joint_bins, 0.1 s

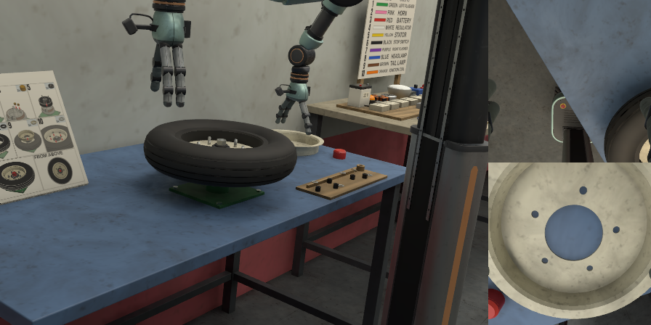R joints -54 53 62 97 -29 28, 5 -635 78, 0 0 -100, 17 -99 0, 126, tips 0 -82 141, 12 80 143, -12 81 143. L joints 50 -15 45 -10 -95 101, 638 91 315, 0 0 -100, 0 -100 0, 126, tips 0 75 145, 12 -74 147, -12 -74 147. Torso joints 939. Base. Camera 938 1267 528, -36 -89 -27, -93 35 9

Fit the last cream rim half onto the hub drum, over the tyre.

142 121 114 124 123 118 255 128 128 128 128 128 128 128 128 128 128 128 128 128 128 128 255 128 128 128 128 128 128 128 128 128 128 128 128 128
